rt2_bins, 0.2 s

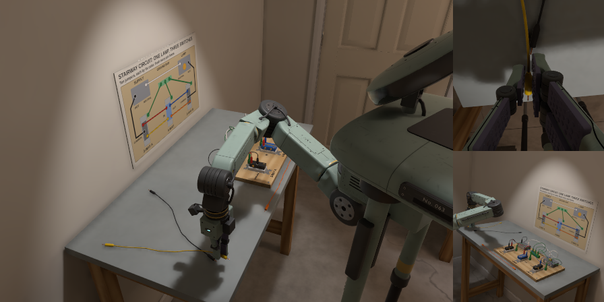R 398 350 56, 0 0 -100, 40 -91 0, 7. Base. Camera -180 715 823, 69 -48 -54, -58 -81 -2

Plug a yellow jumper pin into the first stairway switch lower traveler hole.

0 128 128 129 128 128 128 255 128 128 128
